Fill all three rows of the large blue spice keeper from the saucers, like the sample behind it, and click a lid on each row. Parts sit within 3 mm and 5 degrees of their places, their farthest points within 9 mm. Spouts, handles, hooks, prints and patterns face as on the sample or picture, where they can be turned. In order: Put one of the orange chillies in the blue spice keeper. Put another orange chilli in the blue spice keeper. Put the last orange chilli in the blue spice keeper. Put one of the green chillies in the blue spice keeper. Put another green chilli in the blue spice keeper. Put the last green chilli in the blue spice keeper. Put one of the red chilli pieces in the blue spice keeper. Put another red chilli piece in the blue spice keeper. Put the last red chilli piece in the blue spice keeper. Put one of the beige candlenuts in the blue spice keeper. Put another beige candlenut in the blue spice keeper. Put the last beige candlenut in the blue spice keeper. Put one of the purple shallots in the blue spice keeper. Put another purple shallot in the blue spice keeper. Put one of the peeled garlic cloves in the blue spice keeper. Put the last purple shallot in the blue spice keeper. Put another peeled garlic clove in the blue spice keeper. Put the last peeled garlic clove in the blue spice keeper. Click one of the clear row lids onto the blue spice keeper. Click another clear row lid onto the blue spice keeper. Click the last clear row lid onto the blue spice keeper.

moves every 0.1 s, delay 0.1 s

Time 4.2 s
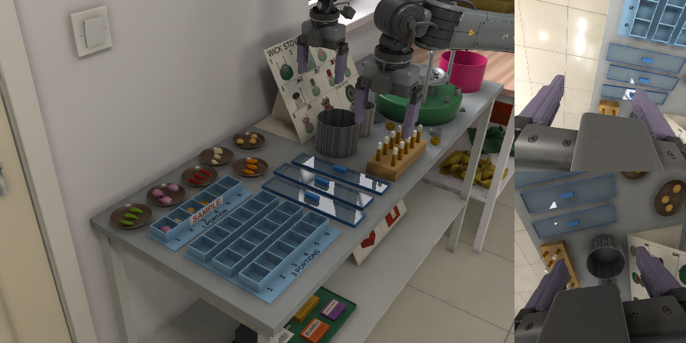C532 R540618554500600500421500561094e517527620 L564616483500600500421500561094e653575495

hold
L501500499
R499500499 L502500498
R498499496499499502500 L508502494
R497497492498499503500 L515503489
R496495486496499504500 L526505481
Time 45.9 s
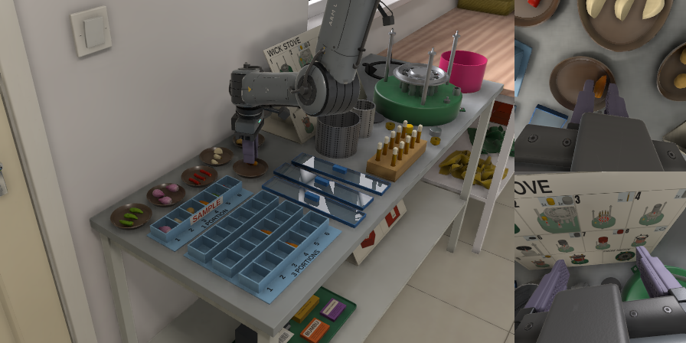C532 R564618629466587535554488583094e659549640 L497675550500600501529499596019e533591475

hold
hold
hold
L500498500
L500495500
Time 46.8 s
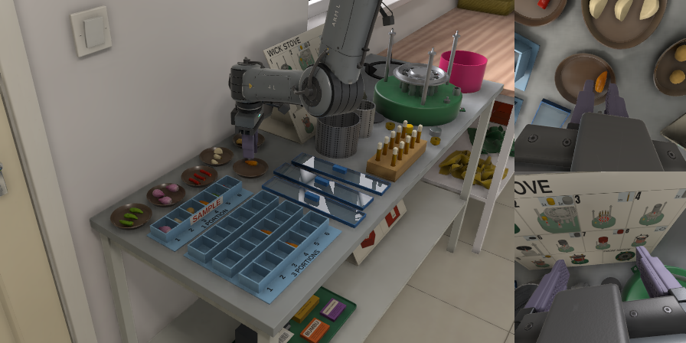C532 R564618629466587535554488583094e659549640 L497670550500600501529499596019e536591475

L497487501
L497493501499500500500
L498497501
hold
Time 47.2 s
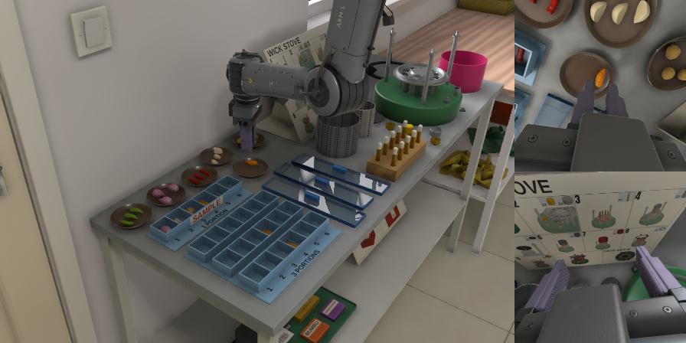C532 R564618629466587535554488583094e659549640 L495665551500600500529500596019e538592477

hold
L502503499500502500500
L504506498500504500500
L506512497500505500500
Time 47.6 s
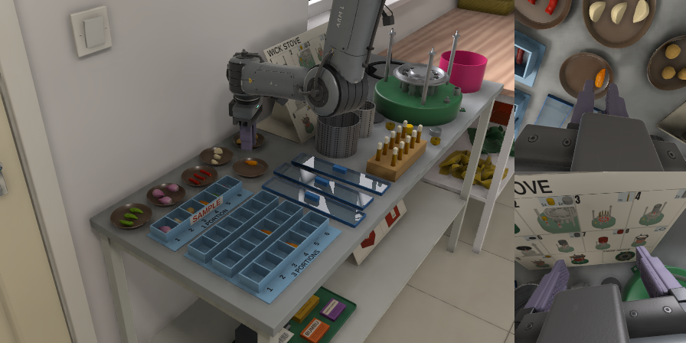C532 R564618629466587535554488583094e659549640 L496665551500600500531500595019e538592477

L507518497500505500500
L505521498500504500500
L502520499e486497497
L500514500
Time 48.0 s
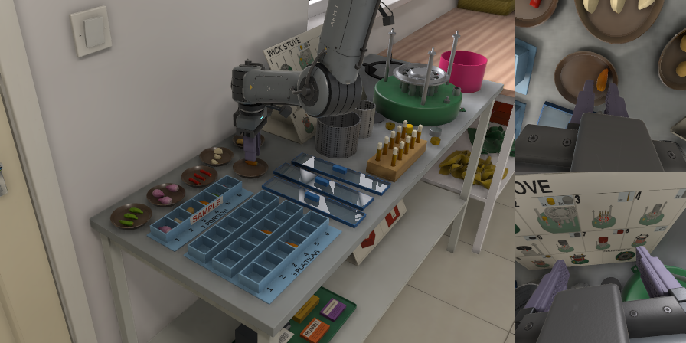C532 R564618629466587535554488583094e659549640 L499673550500600500537500593019e535591475

L499508500
L500504499
L499501498
L498500497
